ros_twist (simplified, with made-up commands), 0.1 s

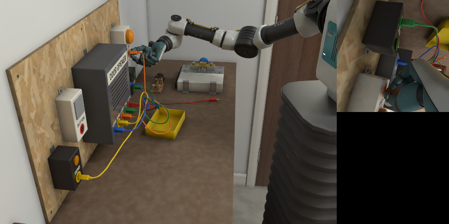R 617 -417 237, 72 53 45, 12 54 -83, 0, tips 18 39 123, 15 60 126, 6 45 63, -10 43 56, -22 42 51. Base. Camera 563 885 700, -5 -87 -49, -100 7 -2

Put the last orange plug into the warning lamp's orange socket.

twist: {linear: {x: 0.019, y: -0.006, z: 0.001}, angular: {x: 0.00, y: 0.00, z: 0.00}}
gripper: {position: 0.000}
thumb: {thumb_x: 0.000, thumb_y: 0.000, thumb_z: 0.000}
index: {index_x: 0.000, index_y: 0.000, index_z: 0.000}
middle: {middle_x: 0.000, middle_y: 0.000, middle_z: 0.000}
ring: {ring_x: 0.000, ring_y: 0.000, ring_z: 0.000}
little: {little_x: 0.000, little_y: 0.000, little_z: 0.000}
cmd_vel: {linear: {x: 0.000, y: 0.000}, angular: {z: 0.00}}
